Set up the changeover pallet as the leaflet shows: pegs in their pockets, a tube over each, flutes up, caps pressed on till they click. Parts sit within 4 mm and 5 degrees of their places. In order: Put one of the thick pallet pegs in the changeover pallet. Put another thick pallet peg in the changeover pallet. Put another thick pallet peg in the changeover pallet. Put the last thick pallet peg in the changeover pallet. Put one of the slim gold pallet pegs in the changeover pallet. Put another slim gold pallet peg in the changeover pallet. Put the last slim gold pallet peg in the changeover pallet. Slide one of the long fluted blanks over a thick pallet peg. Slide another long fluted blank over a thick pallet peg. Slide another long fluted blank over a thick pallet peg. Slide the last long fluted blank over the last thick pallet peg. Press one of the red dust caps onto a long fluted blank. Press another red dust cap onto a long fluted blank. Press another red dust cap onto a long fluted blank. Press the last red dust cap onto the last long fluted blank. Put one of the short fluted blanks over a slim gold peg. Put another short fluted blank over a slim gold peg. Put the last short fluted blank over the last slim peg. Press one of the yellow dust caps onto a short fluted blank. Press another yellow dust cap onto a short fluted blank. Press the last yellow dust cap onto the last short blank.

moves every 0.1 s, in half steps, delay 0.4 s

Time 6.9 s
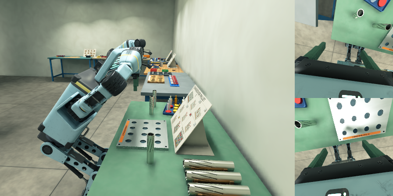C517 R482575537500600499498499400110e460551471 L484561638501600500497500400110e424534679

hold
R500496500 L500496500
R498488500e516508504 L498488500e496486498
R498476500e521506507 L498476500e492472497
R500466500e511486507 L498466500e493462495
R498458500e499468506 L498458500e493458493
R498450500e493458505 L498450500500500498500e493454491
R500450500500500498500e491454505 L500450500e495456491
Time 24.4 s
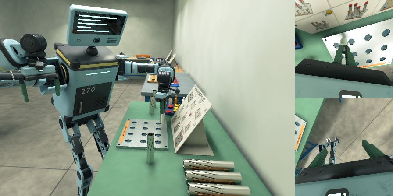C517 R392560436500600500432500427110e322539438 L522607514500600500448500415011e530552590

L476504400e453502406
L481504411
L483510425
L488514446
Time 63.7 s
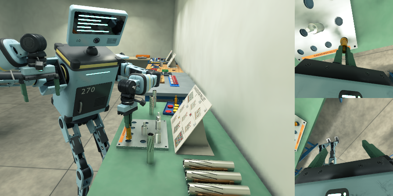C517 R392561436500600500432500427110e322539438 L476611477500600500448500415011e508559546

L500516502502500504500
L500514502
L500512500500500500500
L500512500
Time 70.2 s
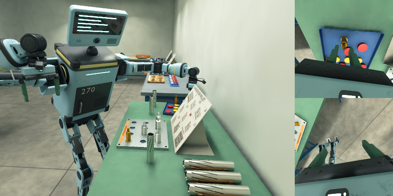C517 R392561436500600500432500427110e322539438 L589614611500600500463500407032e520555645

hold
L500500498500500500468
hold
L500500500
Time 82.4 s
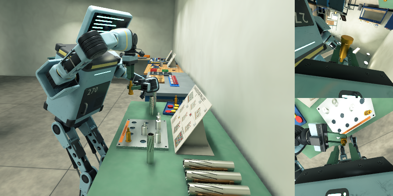C517 R475559527500600500463500407032e442508457 L474570526438493422579500438024e498590643

hold
R500500500500500500468
hold
hold
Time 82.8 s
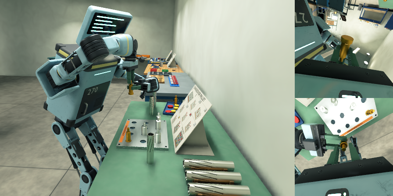C517 R475565527500600500463500407032e443510457 L474570526438493422579500438024e498590643

hold
hold
hold
L500500500500500500525
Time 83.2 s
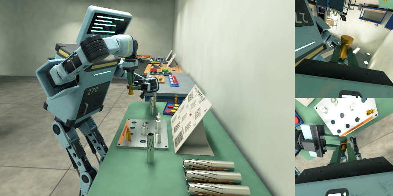C517 R475565527500600500463500407012e443511457 L474570526438493422579500438024e498590643

hold
hold
hold
hold
hold
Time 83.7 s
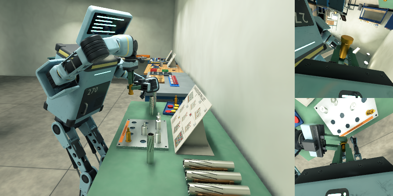C517 R475565527500600500463500407011e443511457 L474570526438493422579500438038e498590643

L509502511
L524502531e483508522
R501492492 L542506553502502496500e478506536
R501480478 L556510569503504490500e483488544
R502494464 L563512578506508485500e490470547
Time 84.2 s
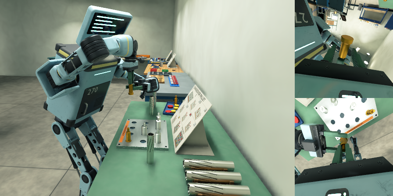C517 R475565527500600500463500407011e443511457 L474570526438493422579500438049e498590644

R506534454e484518464 L563514582511510479500e497460540
R505572460e494532465 L563516582511512475500e500458532
R503588478e507542477 L564518584511514473500e503460525
R503594494e516544488 L566518585513514473500e506462519
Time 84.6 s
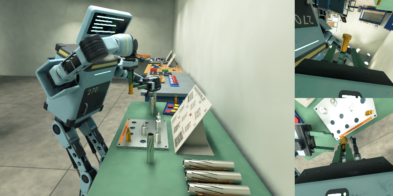C517 R475562524500600500463500407011e441511453 L485571539437498423577497437049e494588653

R502596500e519542496 L564520584514514471500
R500596500 L564520584514514469500
R500594500 L564520582514514469500
R502590500 L564522582516516470484
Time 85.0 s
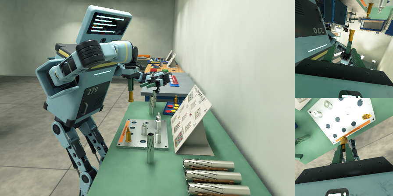C517 R476581517500600500463500407011e442519448 L500575560431519430569489429049e494579659

R502578500 L563524580516516470500
R500562500 L561524578514514469500
R500540500e507518505 L560522574514514469500
R500524500e504506502 L558522574516516468500e511470495
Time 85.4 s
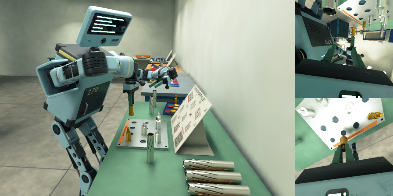C517 R476600517500600500463500407011e446530448 L512579576431539439560483422049e496574660

R500508500 L554524569516516468500e508462503
L553526565516514470500e505460507
R500498500 L551524563514514469500e503460506
L547524560514516467500e499462510
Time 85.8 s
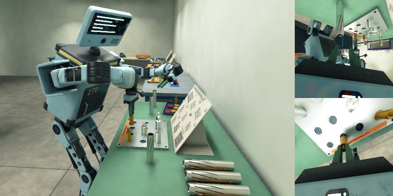C517 R476612517500600500464500407011e448535449 L526584593436560451547479414033e498568660

L546526556514514467500e497468512
L546526554516514470500
L544524554516514470500
L544526552514514469500
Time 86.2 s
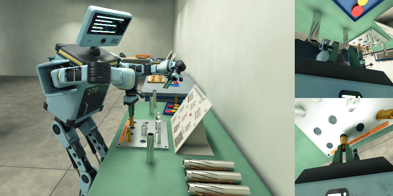C517 R476613517500600500464500407011e448535449 L538590609450580467530480407033e498560661

L544524552514514469500
L544522552514514469500
L544522552514514469500
L543522548514514469500
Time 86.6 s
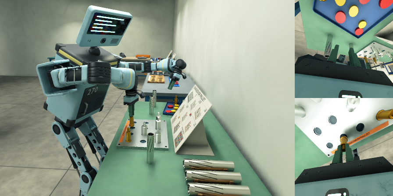C517 R476613517500600500464500407011e448535449 L548596621467593481516486402033e497557663

L537522541511512473500
L526522531509510479500
L516524518506506485500
L507518507503504492500
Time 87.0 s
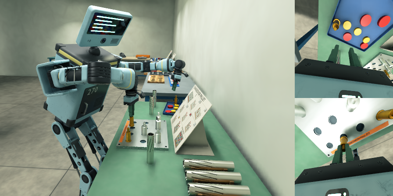C517 R476613517500600500464500407011e448535448 L557601633488599494503494400033e494557666

L502508502502502496500
hold
L500500500
hold
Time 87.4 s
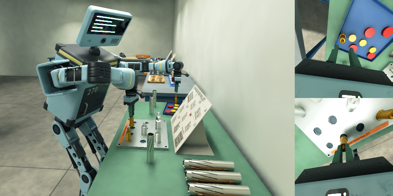C517 R476613517500600500464500407011e448535448 L562606637499600500497500400033e492558669

R502504500 L500510500
R508510499500502502500 L500526502
R508514497 L502538504
R504514498 L502542504e498504502
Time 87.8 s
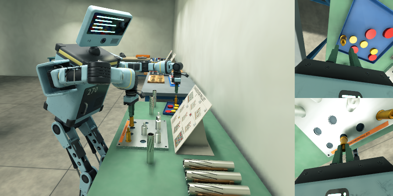C517 R476613517500600500464500407011e448535448 L562606638500600500497500400033e492558669

R502514500 L500536502
R500512500 L500526502
R500512500 L498518500500500500468
R500510500
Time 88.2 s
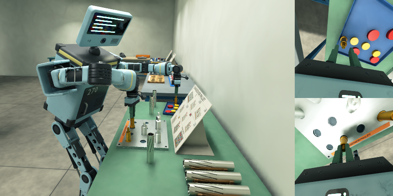C517 R477616517499600500463499407011e449537449 L562614638500600500497500400033e492559669

R500506500
hold
R500502500
hold
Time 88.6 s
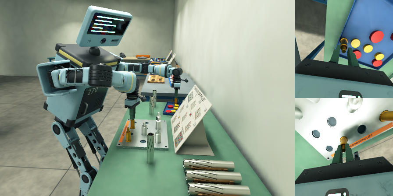C517 R477618517499600500463500407011e449539449 L562617638500600500497500400012e492560669

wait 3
R500502500500500500513 L502474500
R500498500 L498448496
R498476500 L483442474
R497448496 L468450448
R487432476 L456472430
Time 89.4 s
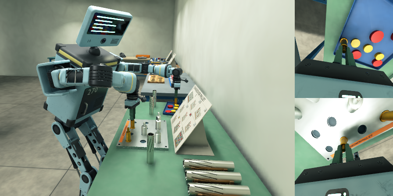C517 R477618517499600500463499407011e449539449 L562617638500600500497500400011e492560669

R475430455e453454456 L447492419
R466438435e439462442 L444502415
R459450422500502500500e423474434 L444502415e505502495
R456456418e415482433 L444504413
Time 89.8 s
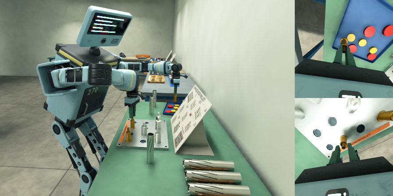C517 R476611516499600500463499407024e446534446 L557605630501600500497500400011e491558670

R454456418500502500500e411490439 L446502413
R456454418e404488444 L446502415
R458454418 L446502415
R458454418 L446502415
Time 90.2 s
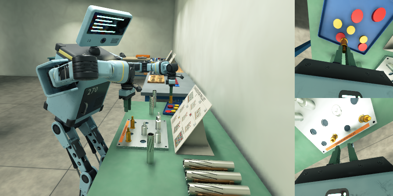C517 R467597499500600500462500408024e430527433 L543606609501600500497500400011e494559667

R456454418 L446504415
R456452418498500500500 L446502415
R456452418e404510478 L446502415
R456452418 L446502415
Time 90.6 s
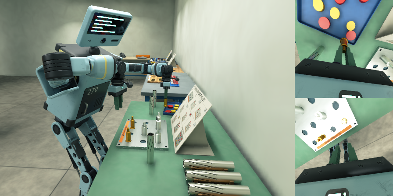C517 R458586481500600501461501408024e408526421 L531606590500600500497500400011e500561659

R458452418 L446502415e529508429
R458452418 L446504415e527508425
R457452420 L446502415498500500500e522510418
R461456427 L446502415e518508416
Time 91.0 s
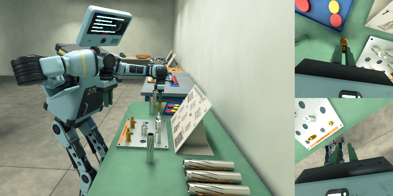C517 R448575463501600500461500408024e387530416 L519607570500600500497500400011e507565645

R467462438 L448502417e513506413
R476472453 L451506423e510492419
R486480468 L460506435e506486430
R494490485 L475512457e502496452
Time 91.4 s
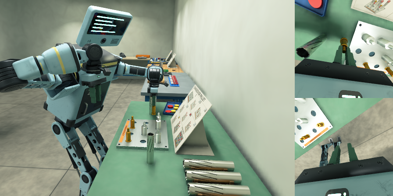C517 R440566448501600500461501408024e372535415 L509608554500600500497500400011e512567627

R498498496 L487518478e499506478
L495512493
hold
hold
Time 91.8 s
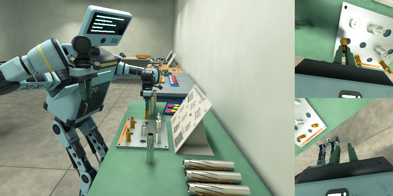C517 R435561438500600500461500408024e368536415 L498610537500600500497500400011e513566612

hold
L504506498
L510514499500500498500
L508516499
